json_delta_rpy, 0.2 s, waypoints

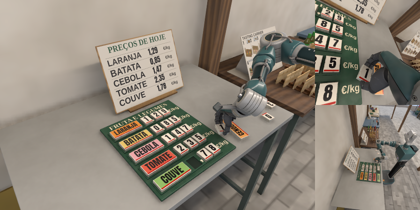R 412 -29 938, 1 0 -100, 78 -63 1, 41, tips 15 19 124, 24 75 125, 6 75 125, -10 43 56, -22 42 51. Base. Camera 145 678 1536, 54 -62 -58, -74 -67 3

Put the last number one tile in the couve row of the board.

{"arm": {"position": {"x": -1.7, "y": 72.1, "z": 0.8}, "rotation": {"roll": 0.3, "pitch": 0.2, "yaw": 11.1}, "grip": 0.27, "thumb": {"thumb_x": 0.6, "thumb_y": 13.9, "thumb_z": -2.7}, "index": {"index_x": 0.0, "index_y": -7.3, "index_z": -1.2}, "middle": {"middle_x": -0.2, "middle_y": -6.8, "middle_z": -1.5}, "ring": {"ring_x": -0.3, "ring_y": -0.5, "ring_z": 0.1}, "little": {"little_x": 0.4, "little_y": 0.0, "little_z": -0.1}}, "base": {"forward": -0.1, "left": 0.0, "turn_left": 0.0}}
